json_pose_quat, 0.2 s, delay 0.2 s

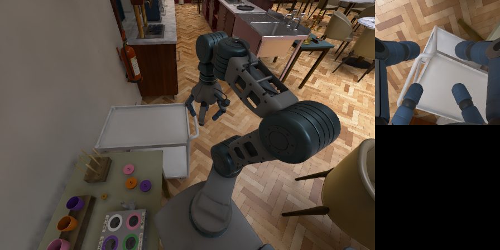R 340 -140 333, 0 0 -100, 71 71 0, 66, tips 0 -43 157, 43 0 157, 0 43 157, -43 0 158. Base. Camera 11 125 754, 57 -32 -76, -49 -87 0
{"arm": {"position": [0.340, -0.140, 0.333], "rotation": [0.002, -0.382, -0.924, 0.002], "gripper": 0.066, "thumb": [0.000, -0.043, 0.157], "index": [0.043, 0.000, 0.157], "middle": [0.000, 0.043, 0.157], "ring": [-0.043, 0.000, 0.158]}, "base": [0.000, 0.000, 0.000]}

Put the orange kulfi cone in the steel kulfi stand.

{"arm": {"position": [0.338, -0.140, 0.334], "rotation": [0.000, -0.382, -0.924, 0.001], "thumb": [0.000, -0.042, 0.158], "index": [0.043, 0.000, 0.158], "middle": [0.000, 0.043, 0.158]}, "base": [0.000, 0.000, 0.042]}
